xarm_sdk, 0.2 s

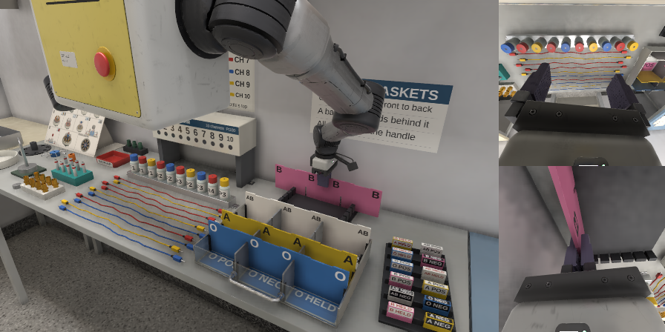R 598 -114 86, 6 0 -100, -100 -5 -6, 4. L 393 369 310, 6 -6 -100, -6 -100 5, 94. Base. Camera -354 -528 609, 72 56 -41, 61 -79 -1
right.set_servo_cartesian([597.7, -113.9, 85.6, -176.5, -0.1, -87.2])
right.set_gripper_position(33)
left.set_servo_cartesian([393.4, 368.9, 310.1, 176.9, -3.5, -3.3])
left.set_gripper_position(850)
base.move(0.0, 0.0, 0.0)

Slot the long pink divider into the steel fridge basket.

right.set_servo_cartesian([595.3, -114.4, 111.7, -176.6, -0.2, -87.1])
right.set_gripper_position(0)
left.set_servo_cartesian([393.1, 368.8, 310.0, 176.9, -3.4, -3.3])
base.move(0.0, 0.1, 0.0)
